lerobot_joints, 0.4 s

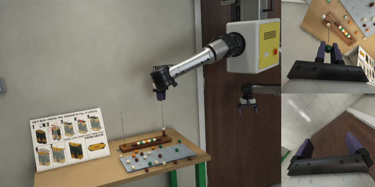R joints -41 4 -5 130 0 -89 58, 140 -220 850, 0 0 -100, 78 62 0, 94. L joints 52 61 -67 114 70 -88 55, 446 318 1048, 0 0 -100, -10 100 0, 19. Torso joints 503. Base. Camera -705 1537 1503, 72 -65 -24, -69 -72 -9
{"right_j1.pos": -41.2, "right_j2.pos": 3.9, "right_j3.pos": -5.0, "right_j4.pos": 130.4, "right_j5.pos": -0.2, "right_j6.pos": -88.8, "right_j7.pos": 57.9, "right_grip.pos": 100, "left_j1.pos": 52.4, "left_j2.pos": 60.6, "left_j3.pos": -66.5, "left_j4.pos": 113.6, "left_j5.pos": 69.8, "left_j6.pos": -87.8, "left_j7.pos": 55.3, "left_grip.pos": 20, "t1.pos": 503.4, "forward.pos": 0.0, "left.pos": 0.0, "turn_left.pos": 0.0}

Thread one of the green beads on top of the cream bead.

{"right_j1.pos": -41.2, "right_j2.pos": 3.9, "right_j3.pos": -5.0, "right_j4.pos": 130.4, "right_j5.pos": -0.2, "right_j6.pos": -88.9, "right_j7.pos": 57.9, "right_grip.pos": 100, "left_j1.pos": 50.8, "left_j2.pos": 60.3, "left_j3.pos": -67.2, "left_j4.pos": 112.4, "left_j5.pos": 68.3, "left_j6.pos": -85.9, "left_j7.pos": 54.7, "left_grip.pos": 16, "t1.pos": 503.4, "forward.pos": 0.0, "left.pos": 0.0, "turn_left.pos": 0.0}
